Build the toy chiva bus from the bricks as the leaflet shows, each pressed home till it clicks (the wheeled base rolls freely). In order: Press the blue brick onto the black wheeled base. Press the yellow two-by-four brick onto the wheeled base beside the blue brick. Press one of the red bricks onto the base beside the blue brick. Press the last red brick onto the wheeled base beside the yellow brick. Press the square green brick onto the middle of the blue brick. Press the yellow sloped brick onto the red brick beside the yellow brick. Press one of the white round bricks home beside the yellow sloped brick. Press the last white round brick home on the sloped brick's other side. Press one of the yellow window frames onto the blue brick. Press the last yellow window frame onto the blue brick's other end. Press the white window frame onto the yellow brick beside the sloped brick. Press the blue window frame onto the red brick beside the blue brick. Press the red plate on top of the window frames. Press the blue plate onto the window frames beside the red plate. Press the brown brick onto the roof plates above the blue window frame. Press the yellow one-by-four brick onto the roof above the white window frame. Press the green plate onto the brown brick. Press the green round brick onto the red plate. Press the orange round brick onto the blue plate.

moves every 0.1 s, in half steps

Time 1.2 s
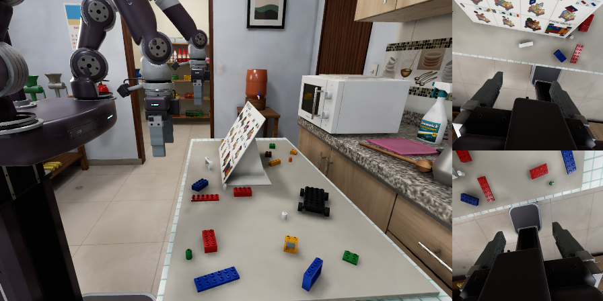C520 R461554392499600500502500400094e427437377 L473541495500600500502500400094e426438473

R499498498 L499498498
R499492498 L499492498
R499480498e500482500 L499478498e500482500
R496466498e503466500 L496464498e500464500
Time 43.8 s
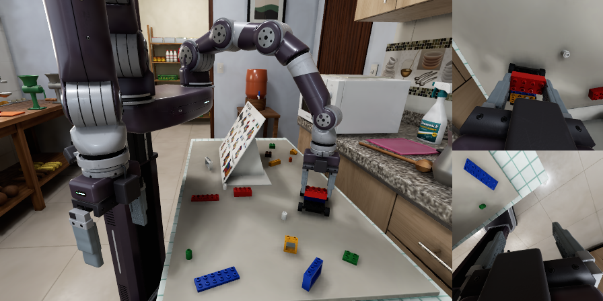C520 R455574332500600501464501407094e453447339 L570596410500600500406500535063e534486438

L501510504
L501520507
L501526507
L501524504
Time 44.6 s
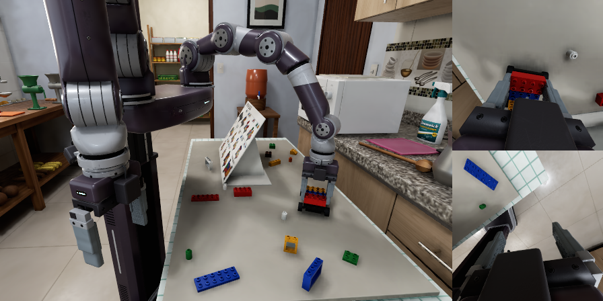C520 R455574333500600501464501407094e453447339 L570603411500600500406500535063e535492438

L500498503
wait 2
L500500503
L500502503
L498502504
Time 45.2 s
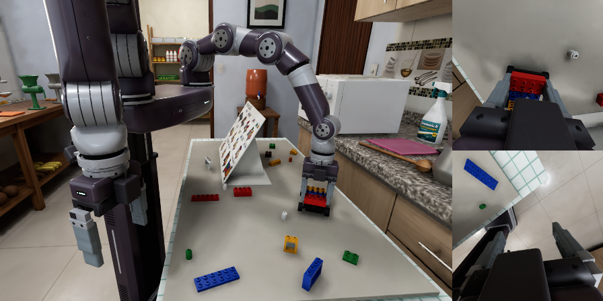C520 R455574333500600501464501407094e453447339 L571603412500600500406500535063e535492438

L500502503
L500502503
L500502503
L498502501
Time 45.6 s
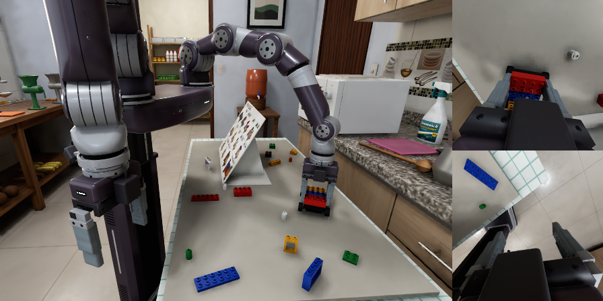C520 R455574333500600501464501407094e453447339 L571604412500600500406500535063e535493438

hold
hold
hold
hold
L498506504
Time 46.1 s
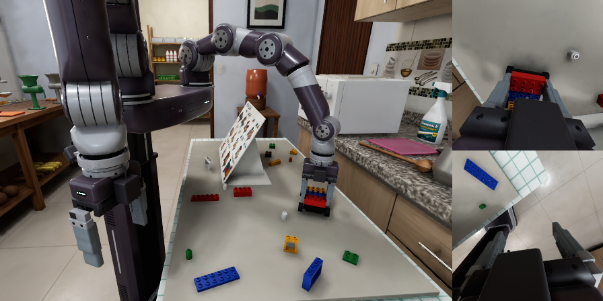C520 R455574333500600501464501407094e453447339 L571604411500600500406500535063e535493438

L498510504
L498514504
L498520504
L498524504
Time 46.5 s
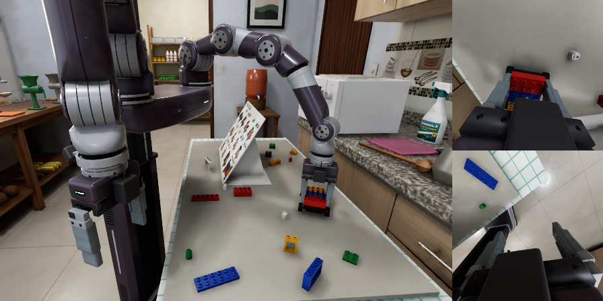C520 R454574333500600501464501407094e453447339 L571605411500600500406500535063e535494438

L498524504
L498522504
hold
hold
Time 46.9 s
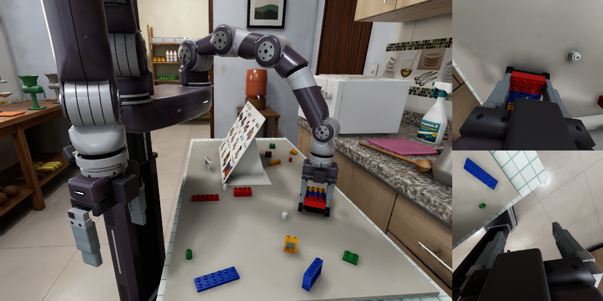C520 R454574333501600501464501407094e453447339 L571605411500600500406500535063e535494438

L498512504
L498504504
L498500504
L498498504500500500510
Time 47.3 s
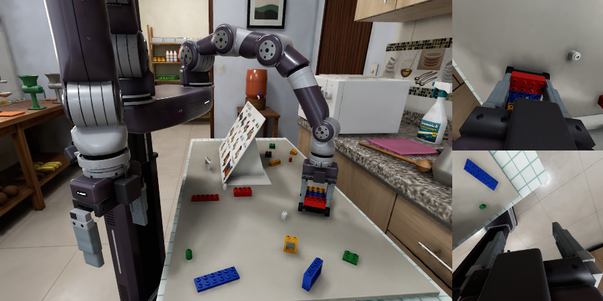C520 R455574332500600501464501407094e453447339 L571605412500600500406500535063e535493438

L498498504500500500509
hold
hold
hold
L498498501
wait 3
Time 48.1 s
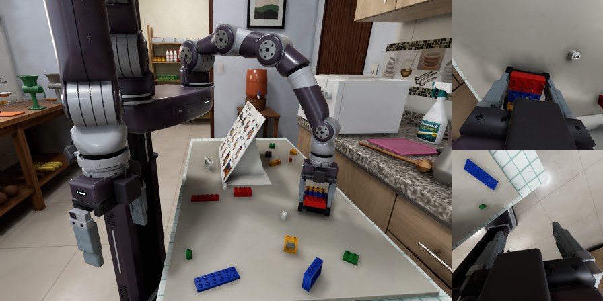C520 R455574333500600501464501407094e453447339 L571605412500600500406500535072e535493438

L495472504
L491448505500496500500
L481446506500474500500
L470460505500452500506
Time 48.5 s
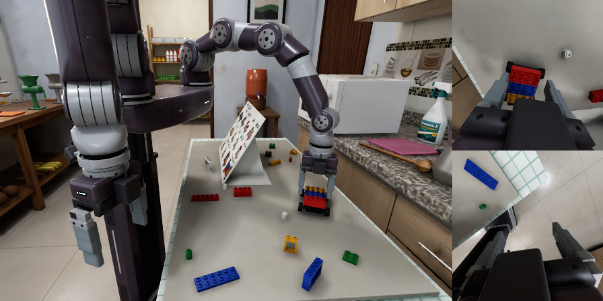C520 R455574333500600501464501407094e453447339 L569597412500600500404500527072e534485439

L463474506500438500500
L457482508500432500500
L455484510498430501500
L455484510498428501500
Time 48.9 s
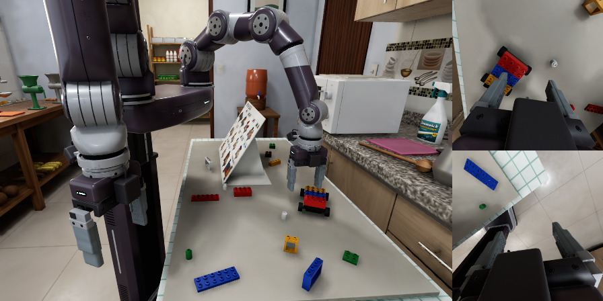C520 R455574332500600501464501407094e453447339 L560592413501600500402501479078e530477438

L454486511501430502500
L454488511501430502500
L455490512498430501500
L455492515498428501500
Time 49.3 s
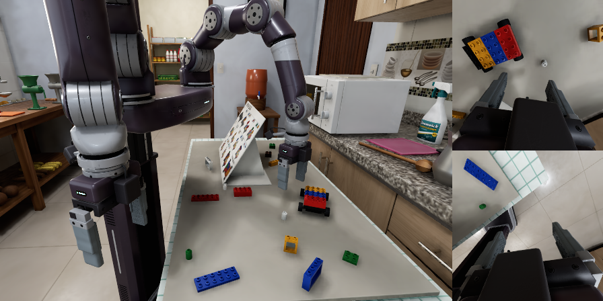C520 R455574332500600501464501407094e453447339 L550590415501600500426500432078e526471437

L456496520500428500500
L456500522501430502500
L459502523500430503500
L461502523498430501500
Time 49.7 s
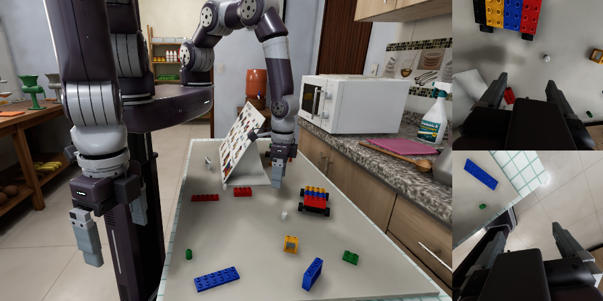C520 R455574332500600501464501407094e453447339 L542590418500600500464500407078e522468437

L466504524500430500500
L467506523500430500500
L468508525500430500500
L468508527500430500500
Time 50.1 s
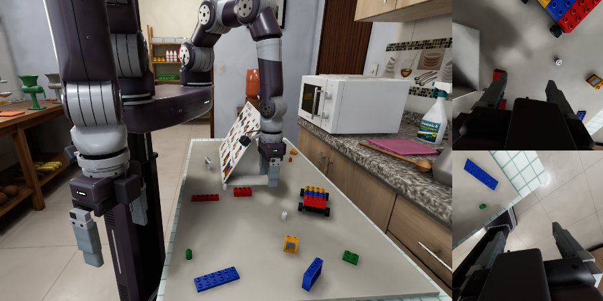C520 R455574332500600501464501407094e453447339 L534591423500600500523500403078e520467437

L468510527498430501500
L468512527498430501500
L469514532500430500500
L469516532500430500500
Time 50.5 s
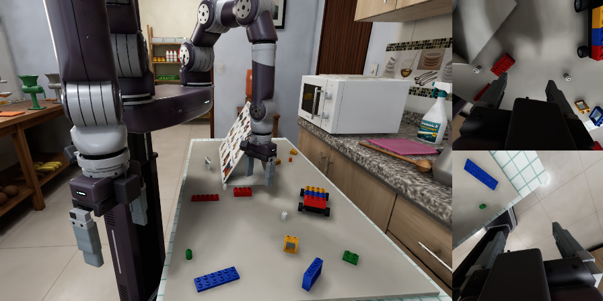C520 R455574333500600501464501407094e453447339 L527594429500600500569500427078e520468437

L469516532500430500500e499512496
L468516533500430500500e502512493
L466516534498430501500e505516493
L468516533498430501500
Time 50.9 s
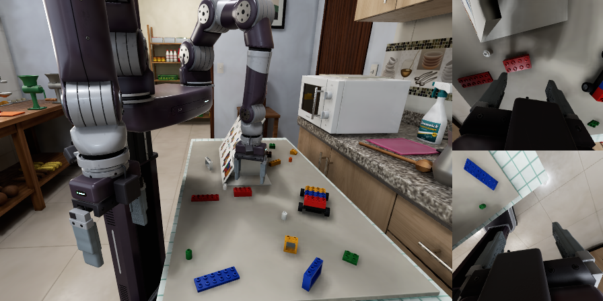C520 R455574333500600501464501407094e453447339 L521598435500600500596500472078e519471436

L474514528500442500500
L479510521500456500500
L489504512500474500500
L495500507
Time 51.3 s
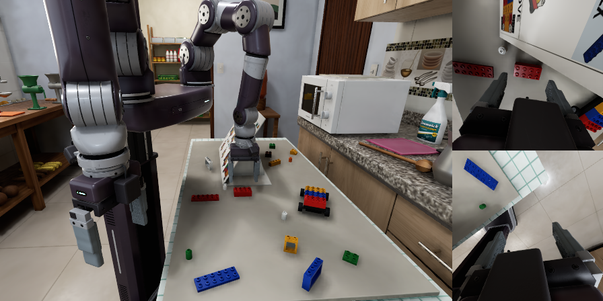C520 R455574333500600501464501407094e453447339 L516600439500600500600500505078e519473436

hold
hold
L500516503
L498532504
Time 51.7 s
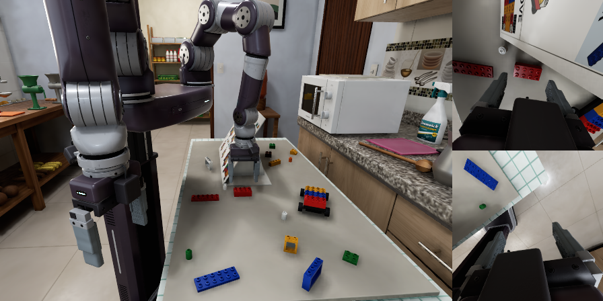C520 R455574333500600501464501407094e453447339 L516602440500600500600500506078e520475436

L495540504
L497540503
L500536503
L500528503
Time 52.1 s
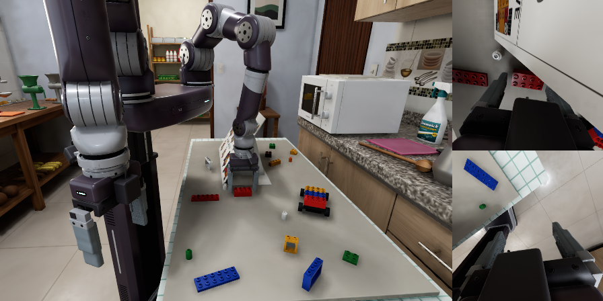C520 R455574332500600501464501407094e453447339 L516610440500600500600500506078e521484434

L498516501
L498504501
hold
L500498503499500498476
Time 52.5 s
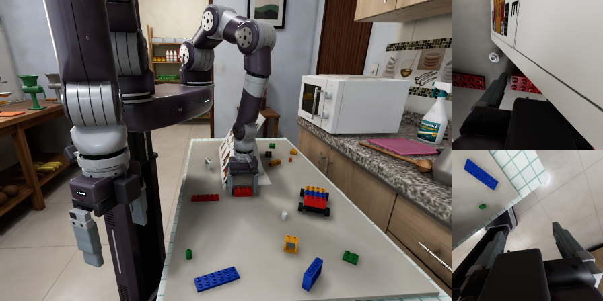C520 R455574333500600501464501407094e453447339 L516613440500600500600500505078e521486434

hold
L498500504500500500500
hold
hold
hold
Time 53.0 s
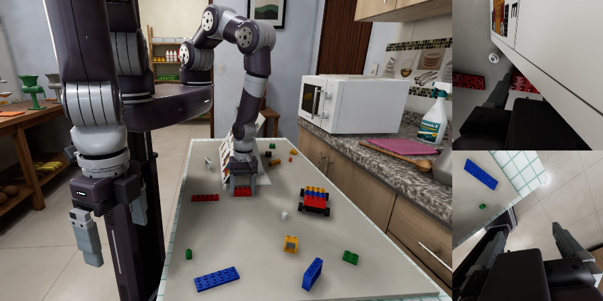C520 R455574332500600501464501407094e453447339 L516613440500600500600500505063e521486434

L504474499
L516448494500502500500
L548442482500510500500
L577450470500516500500
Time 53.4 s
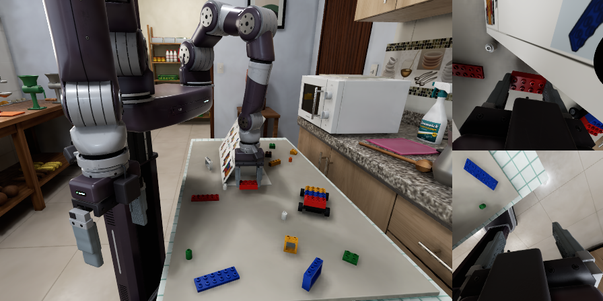C520 R454574333500600501464501407094e453447339 L523603437500600500600500501063e522477436

L595454466500518500500e531460521
Re500500506 L599458467500520500500
L602468475500520500500
L604476486500518500500
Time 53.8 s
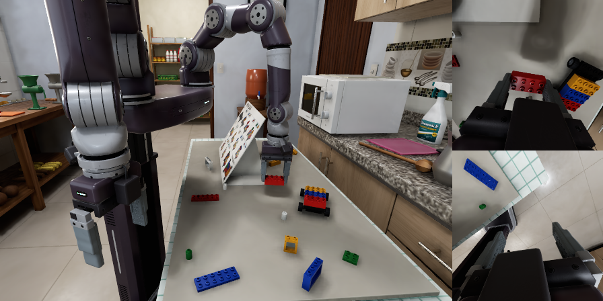C520 R455574332500600501464501407094e453447340 L545596431499600500599501486063e528471442

L609484498499520498500
L610494508500520497500
L609500516500520497500
L605506520500520497500
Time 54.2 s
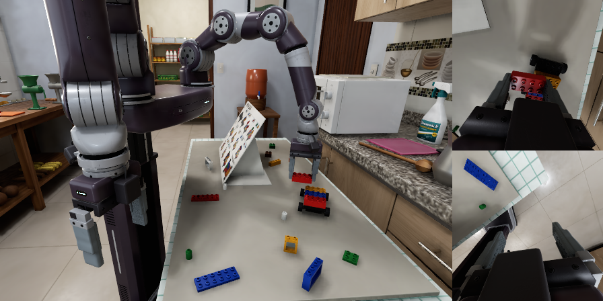C520 R455574332500600501464501407094e453447339 L568595433499600500596500472063e537475449

L585506519499516498500
L561506516499512498500
L532502509
L510500505
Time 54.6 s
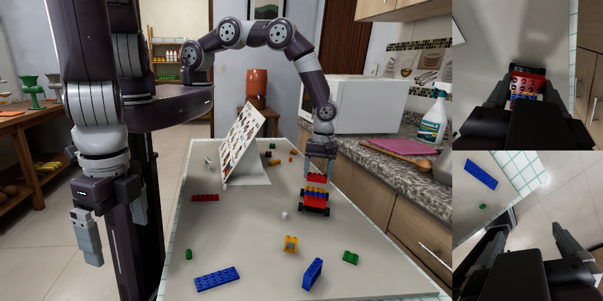C520 R455574333500600501464501407094e453447339 L580596435500600499594500465063e542482453

L500500503502500499500
L497500503
hold
L498500501
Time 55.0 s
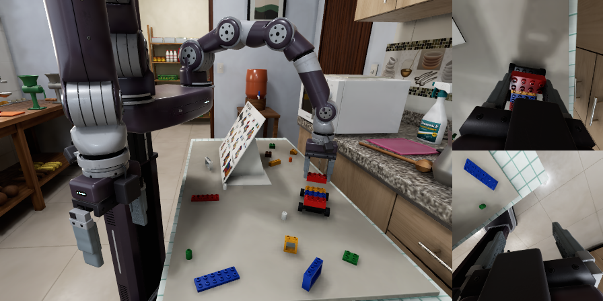C520 R455574333500600501464501407094e453447339 L579596436500600500594500465063e542482453

L496510498
L495522494
L496526495
L497524500
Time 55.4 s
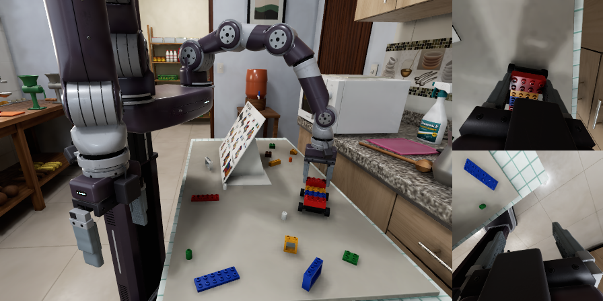C520 R455574332500600501464501407094e453447339 L579601434500600500594500465063e543486452

L498518501
L498512501
hold
hold
hold
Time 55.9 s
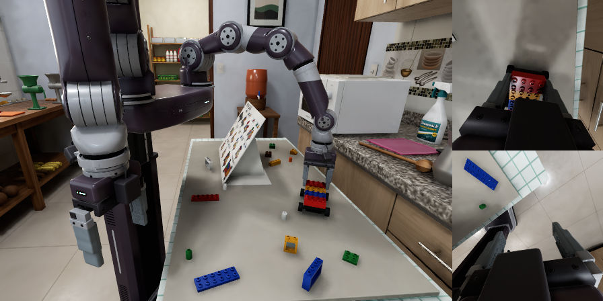C520 R455574333500600501464501407094e453447339 L579603434500600500594500465063e543488451

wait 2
L498500501
hold
L498502501
L498504501
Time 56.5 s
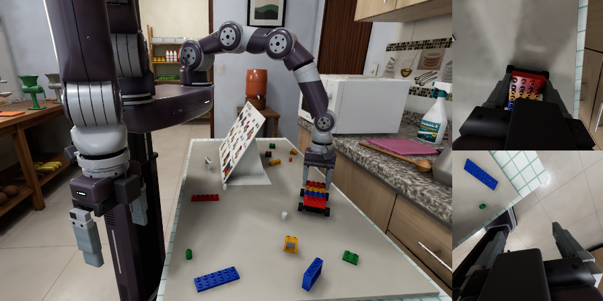C520 R455574333500600501464501407094e453447339 L579603434500600500594500465063e543489451

L497504503
L498504504
hold
hold
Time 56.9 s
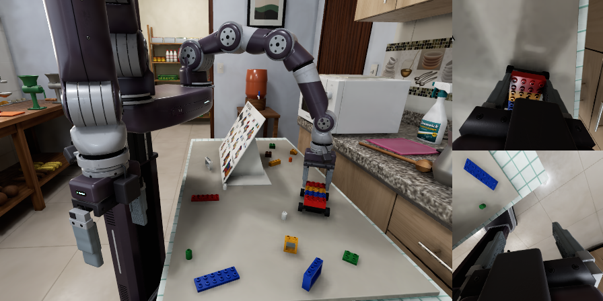C520 R455574333500600501464501407094e453447339 L579604434500600500594500465063e543489451

hold
L497508503
L497512503
L497516503
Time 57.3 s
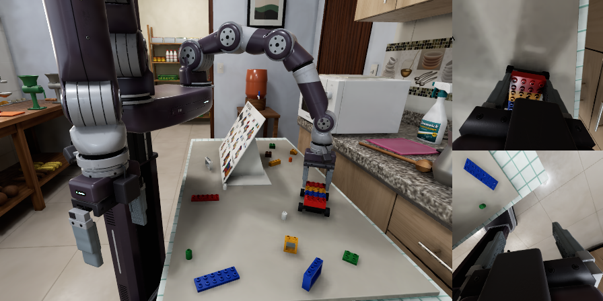C520 R454574333500600501464501407094e453447339 L579604434501600500594499465063e543489451

L498522504
L498526504
L498526504
hold
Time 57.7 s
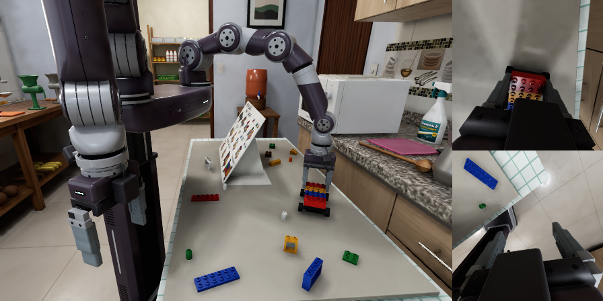C520 R454574333501600501464501407094e453447339 L579605434501600500594499465063e543491451

L498524504
hold
hold
L498514504
L498506504
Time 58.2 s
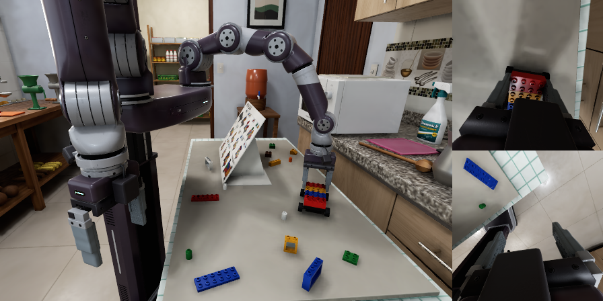C520 R454574333501600501464501407094e453447339 L579605434500600500594500465063e543491451

L498500504
L497498503498500501510
L497498503498500501509
hold
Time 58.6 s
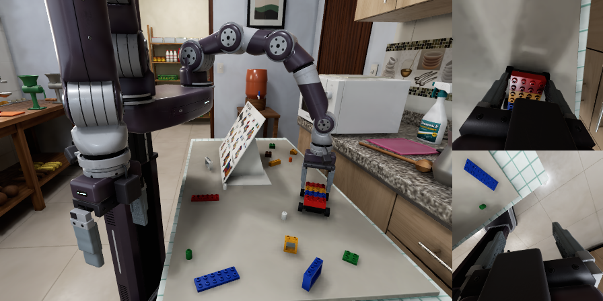C520 R455574333500600501464501407094e453447339 L579605434500600499594500465072e543490451

hold
hold
hold
L498474510
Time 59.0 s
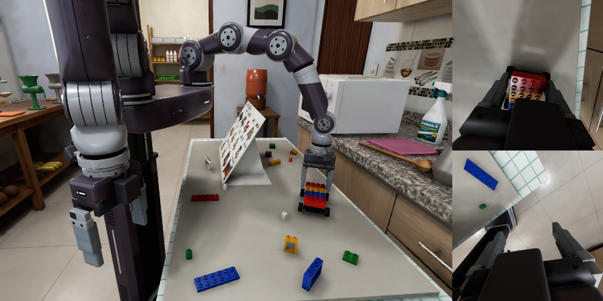C520 R455574333500600501464501407094e453447339 L579605434500600499594500465072e543490451

L497452524500498500500
L496458556500496500500
L494476590500496500474
L491486609500494500500
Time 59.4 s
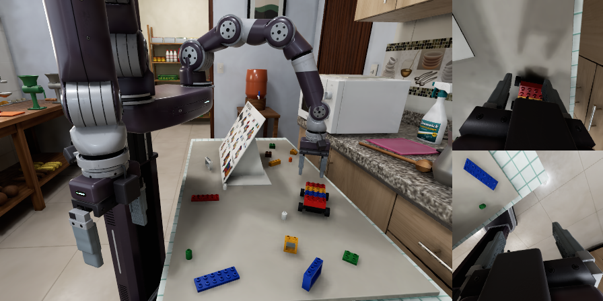C520 R455574333500600501464501407094e453447339 L577597448500600499595499468047e544480458

L492488610501494502500
L492490610503494500500
L491490611
L491490611500496500500
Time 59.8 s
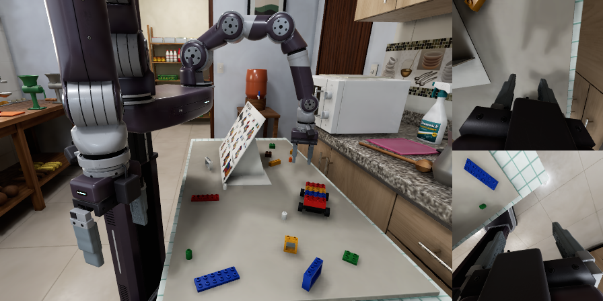C520 R455574333500600501464501407094e453447339 L575595471500600499596500471046e545475473

L489490610500494500500
L492492610503494500500
L492496610503494500500
L491500611501494502500
